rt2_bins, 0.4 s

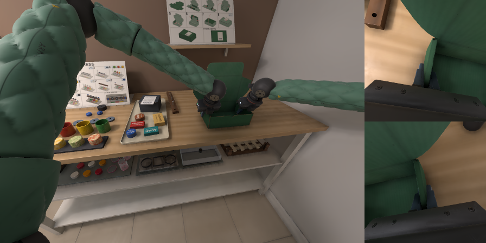R 839 -197 871, 47 17 -87, 34 -94 0, 8. L 763 15 873, 47 18 -87, 34 -94 -1, 8. Base. Camera 149 15 1237, 81 17 -57, 20 -98 0

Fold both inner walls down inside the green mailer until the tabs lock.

0 131 128 117 127 128 127 236 130 128 115 128 127 125 236 128 128 128
